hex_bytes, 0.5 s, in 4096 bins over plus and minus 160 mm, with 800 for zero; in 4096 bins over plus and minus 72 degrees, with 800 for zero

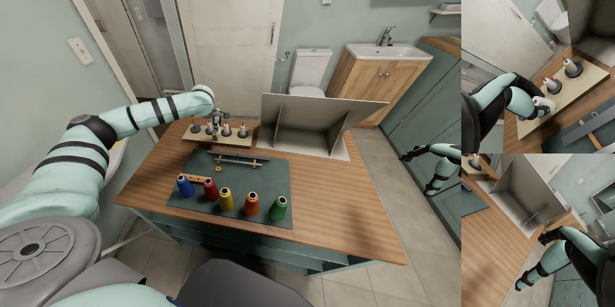R 425 325 207, 0 100 0, 21 0 98, 81, tips 13 -10 103, 18 89 104, 3 90 105. L -78 417 533, 0 100 0, -13 0 -99, 17, tips 13 -25 105, 18 -53 105, 3 -55 105. Base. Camera 558, -4 74 67, 100 5 0

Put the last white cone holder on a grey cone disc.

80080080080080080000080080080080080080080080080035C4BE6C67FC7F978FF858047E77EF8078127F7800800800800800800
